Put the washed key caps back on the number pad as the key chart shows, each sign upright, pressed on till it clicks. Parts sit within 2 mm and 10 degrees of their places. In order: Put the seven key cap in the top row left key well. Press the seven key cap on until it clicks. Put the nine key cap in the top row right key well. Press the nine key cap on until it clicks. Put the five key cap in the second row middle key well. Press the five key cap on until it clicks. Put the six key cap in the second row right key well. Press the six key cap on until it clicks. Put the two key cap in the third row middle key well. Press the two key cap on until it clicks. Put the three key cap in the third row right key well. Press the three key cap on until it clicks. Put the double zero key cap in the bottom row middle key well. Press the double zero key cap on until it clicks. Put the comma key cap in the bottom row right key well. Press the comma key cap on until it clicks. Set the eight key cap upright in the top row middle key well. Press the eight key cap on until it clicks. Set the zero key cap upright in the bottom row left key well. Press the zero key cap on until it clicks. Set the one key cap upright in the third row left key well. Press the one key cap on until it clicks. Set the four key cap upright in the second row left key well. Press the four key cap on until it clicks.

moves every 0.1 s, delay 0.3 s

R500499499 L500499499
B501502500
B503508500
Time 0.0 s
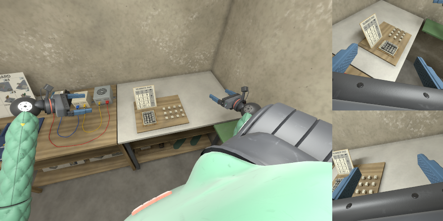C551 R581639402456525586590506544110e558684254 L405625369574542553558501418110e375657227

L500498498 B506515500
B509523499
B512530499
B515537500
R499497498 B517543500
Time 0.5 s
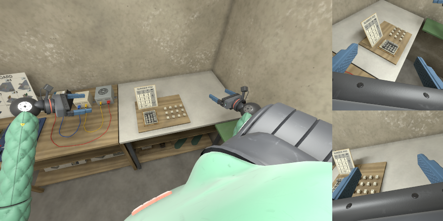C551 R579640402456526586590506544110e556684253 L404625369574542553558501418110e373657227

B519549499
B522555499
B523558499
B524561499
B525564499
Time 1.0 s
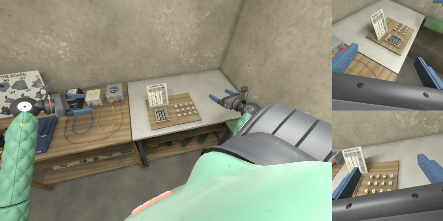C551 R580639402456526586590506544110e561684254 L404625369574542553558501418110e377657228

L499499498 B525563500
B525563500
B524562499
B523559499
B522555499
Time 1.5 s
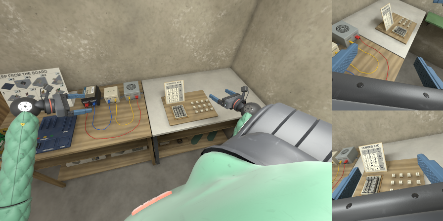C551 R581639403456526586590506544110e559684254 L405625369574542553558501418110e375657227

B521552499
B519547499
B516541500
B513534500
B511528500
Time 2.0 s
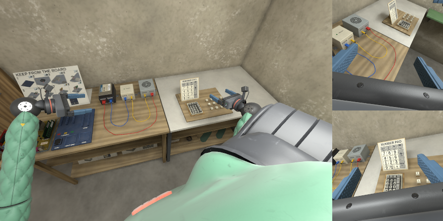C551 R581639402456526586590505544110e559684254 L405625369574542553558501418110e376657227

B507519500
B504511500
hold
hold
hold
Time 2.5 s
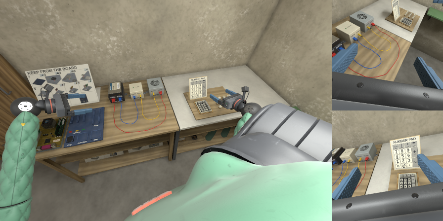C551 R582639403457526586590505544110e560684254 L406625369574541553558501418110e377657228

hold
hold
hold
hold
hold
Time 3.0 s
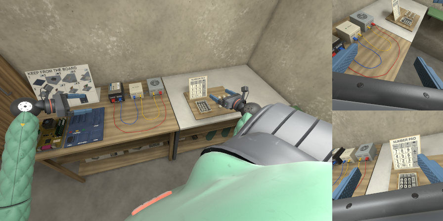C551 R580639403456526586590506544110e558684254 L405625369574542553558501418110e375657227

hold
R508504506497501499500
R516509515493502497500
R525515525489502495500
R532520532486503494500
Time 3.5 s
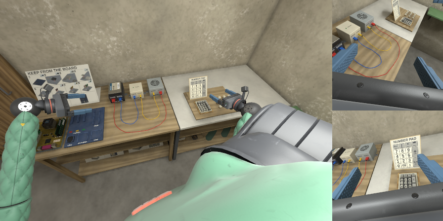C551 R582640404457527586590506543110e559684255 L405625369574542553558501418110e375657227

R536523535485504493500
R536522534484505493500
R535521533484505493500
R535520533485505493500
R535521532485504492500e535486542
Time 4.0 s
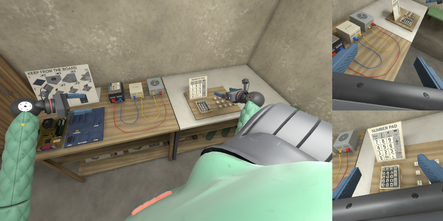C551 R597651420466551579593506536110e577682273 L405625369574542553558501418110e375657227

R535520532485504492500e536484542
R534519531485505493500e532483542
R531518528486505493500e527483539
R526513523489504494500e521484533
R518509515492503496500e514488524
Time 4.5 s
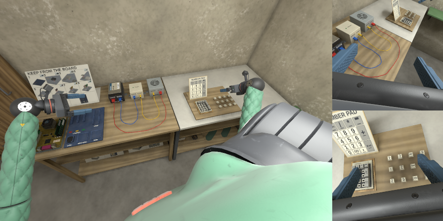C551 R615663438479575563596503528110e594675293 L405625369574542553558501418110e374657227

R509503507
R503499501499500499500
hold
hold
hold
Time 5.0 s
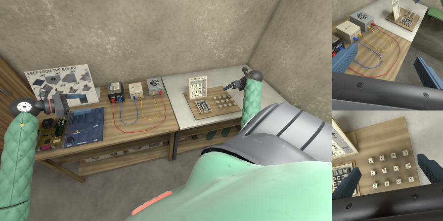C551 R624668445486583554597500524110e601670302 L404625368574542553558501418110e374657226

hold
R499498498
R499497498
R499497498
hold
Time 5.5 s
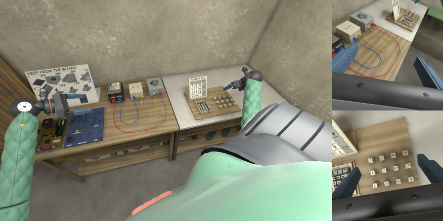C551 R624668445487583554597500524110e601670303 L405625369574542553558501418110e374657226

hold
hold
R497506498500500500460
R494517498499500500460
R491529498499500499460
R489536498499500499460e489506494
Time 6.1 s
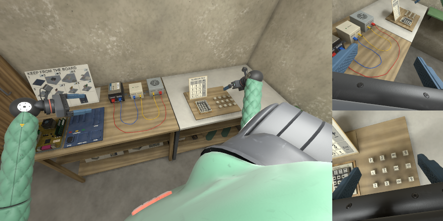C551 R623670445486583554597500524109e600670302 L405625369574542553558501418110e374657226

R488540498499500500460e489506493
R489539498499500500468e488506495
R491532498e489505497
R493521498e492503500
R496509498
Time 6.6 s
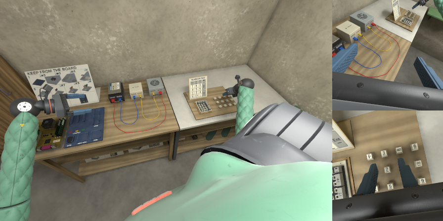C551 R618688445487584552597500524028e595674298 L405625369574542553558501418110e374657226

hold
R500498499
hold
R500499499
R500504499499500500500
R500510499
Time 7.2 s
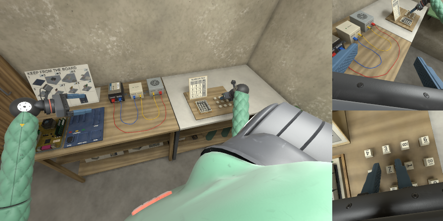C551 R616694445487585552597500524028e593675296 L405625369574542553558501418110e374657226

R500510499
R500506499
R500501498
R500499498
R500498498500500499482
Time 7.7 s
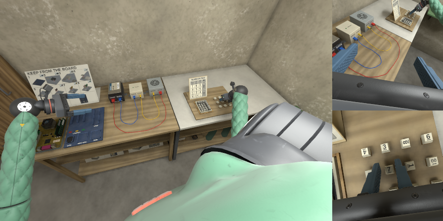C551 R616698445487585551597500524028e592675296 L405625369574542553558501418110e374657226

hold
R500498499
hold
hold
hold
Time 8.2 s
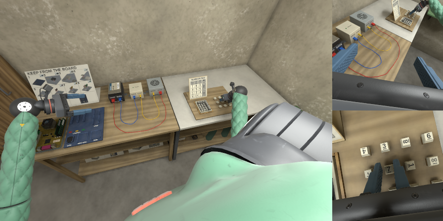C551 R616699445488585551597500524014e592675296 L405625369574542553558501418110e374657226

R500497499501500500495
R500492499
R499486498
R493480497e501498505
R484478495e498500503
R471482493e475507504
R458487490500500501500e455512504
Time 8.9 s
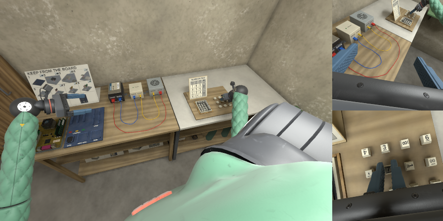C551 R615694445488585552597499524014e592675296 L405625369574542553558501418110e374657226

R451492489e442514504
R449496489e441512502
R450499489e448509499
R453499489e443506499
R455499489e448504498
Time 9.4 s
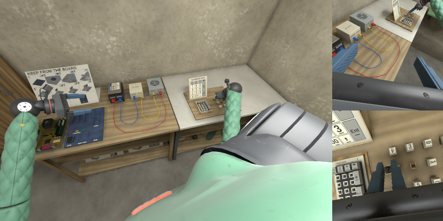C551 R597689441487585552597500524014e571681296 L405625369574542553558501418110e374657226

R456500490e460502495
R465500492e473501494
R475501494e473500499
R486500496500500500500e479499502
Re490499503
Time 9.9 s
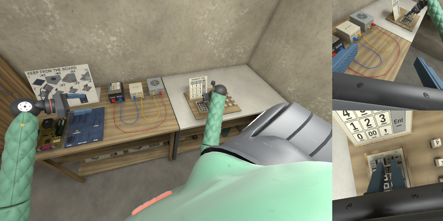C551 R573690436487585551597500524014e549683292 L405625369574542553558501418110e375657226

hold
hold
hold
hold
R501498499
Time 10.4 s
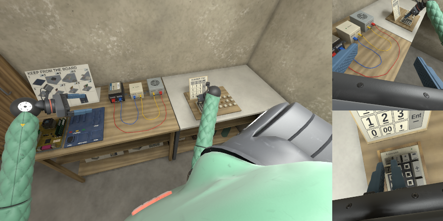C551 R569690435488585551597500524014e544683291 L405625369574542553558501418110e375657226

hold
hold
R500498498
hold
R500499499
R500505499
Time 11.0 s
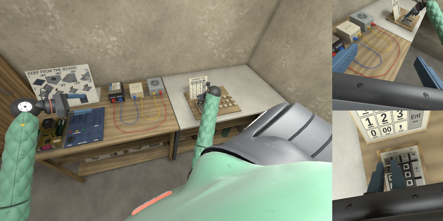C551 R569690435487585551597500524014e544683291 L405625369574542553558501418110e375657226

R500511498
R500511498
R500507499500500500510
R500503499500500500507
hold
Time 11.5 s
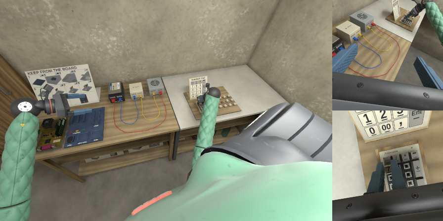C551 R569694435487585551597500524014e544683290 L405625369574542553558501418110e375657226

hold
hold
R500496498
R500494499500500500479
hold
R500497499
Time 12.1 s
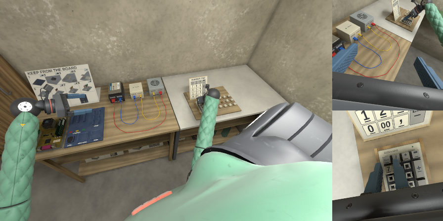C551 R569695435487585551597500524021e544683290 L405625369574542553558501418110e375657226

hold
hold
R500502499
R500506499
R500509499
R500509498
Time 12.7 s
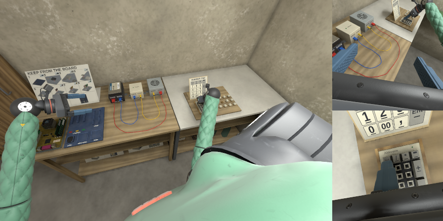C551 R569694435487585551597500524000e544683290 L405625369574542553558501418110e375657226

R500510498
hold
hold
hold
R500499499e503500504
